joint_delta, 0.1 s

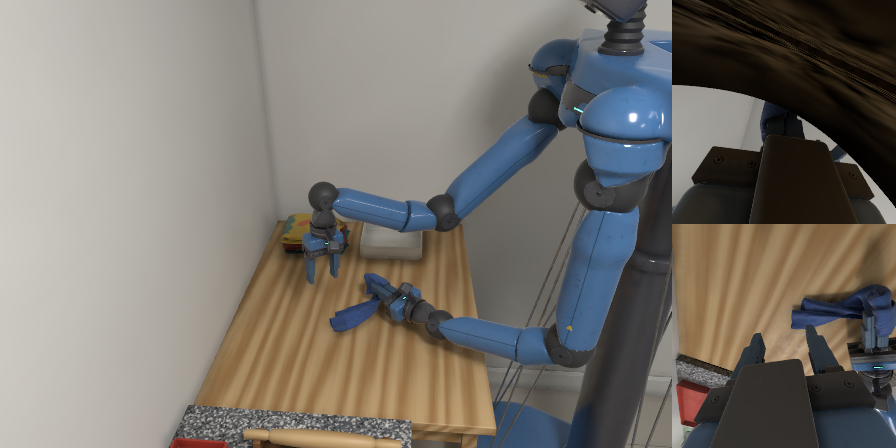R joints -17 41 72 1 -108 72, 641 -36 155, 7 5 -100, -80 -59 -8, 59. L joints -34 -5 82 149 -16 42, 501 -107 72, 74 -67 1, 66 73 -20, 7. Torso joints 658. Base. Camera 422 1095 937, 13 -87 -48, -99 -13 -5

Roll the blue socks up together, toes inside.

R501494498498503506497 L497493508498500502499 B500500500
